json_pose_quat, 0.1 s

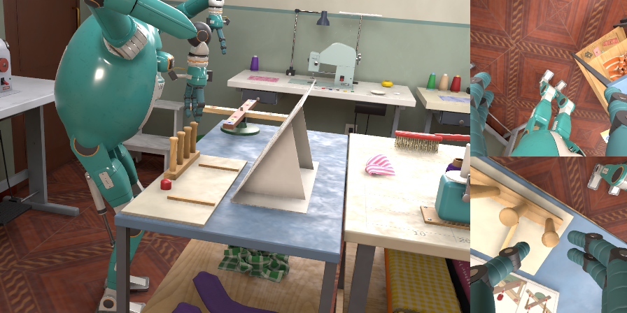R 283 -466 965, -1 0 -100, -28 96 0, 44, tips 0 -31 146, 12 30 147, -12 30 147. L 353 328 1076, 0 1 -100, 59 -81 -1, 126, tips 0 75 145, 12 -74 147, -12 -74 147. Base. Camera 280 -1950 1325, 9 95 -31, 100 -7 7
{"right": {"position": [0.283, -0.466, 0.965], "rotation": [0.004, 0.143, -0.990, -0.002], "gripper": 0.044, "thumb": [0.000, -0.031, 0.146], "index": [0.012, 0.030, 0.147], "middle": [-0.012, 0.030, 0.147]}, "left": {"position": [0.353, 0.328, 1.076], "rotation": [0.003, -0.951, -0.309, 0.000], "gripper": 0.126, "thumb": [0.000, 0.075, 0.145], "index": [0.012, -0.074, 0.147], "middle": [-0.012, -0.074, 0.147]}, "base": [0.000, 0.000, 0.000]}

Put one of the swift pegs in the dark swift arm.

{"right": {"position": [0.283, -0.466, 0.959], "rotation": [0.004, 0.143, -0.990, -0.001], "gripper": 0.043, "thumb": [0.000, -0.029, 0.146], "index": [0.012, 0.027, 0.147], "middle": [-0.012, 0.028, 0.147]}}
